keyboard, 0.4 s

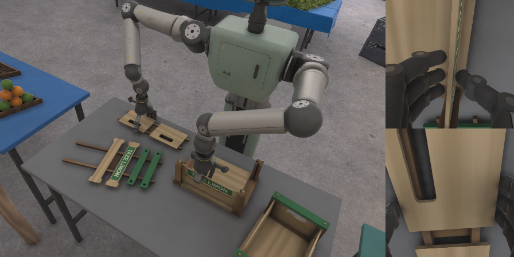R -195 1005 1076, 1 100 0, 51 0 86, 108, tips 0 -65 146, 23 60 146, 0 60 146, -23 60 146. L 97 906 673, 7 99 14, -51 15 -85, 11, tips 0 16 144, 23 -13 146, 0 -13 146, -23 -12 146. Base. Camera 1827, 4 69 72, 100 -6 0

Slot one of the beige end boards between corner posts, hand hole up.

R> x18 thumb 0 26 -2 index 0 -15 0 middle 0 -15 0 ring 0 -15 0 L> r42 z19 thumb 0 3 0 index 0 -4 1 middle 0 -5 1 ring 0 -5 0
